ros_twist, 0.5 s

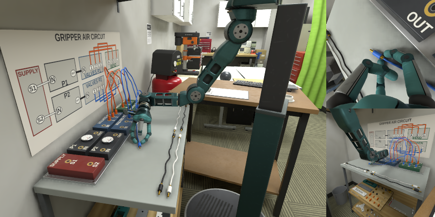R 372 371 880, -24 56 -80, 52 -62 -59, 26, tips 0 29 107, 16 9 152, -14 8 151. Base. Camera -162 966 1350, 52 -78 -36, -83 -56 0

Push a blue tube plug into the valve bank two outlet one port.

twist: {linear: {x: -0.001, y: 0.000, z: 0.001}, angular: {x: 0.00, y: 0.00, z: 0.00}}
gripper: {position: 0.011}
thumb: {thumb_x: 0.000, thumb_y: 0.000, thumb_z: 0.000}
index: {index_x: -0.036, index_y: -0.019, index_z: -0.020}
middle: {middle_x: 0.020, middle_y: -0.013, middle_z: 0.000}
cmd_vel: {linear: {x: 0.000, y: 0.000}, angular: {z: 0.000}}
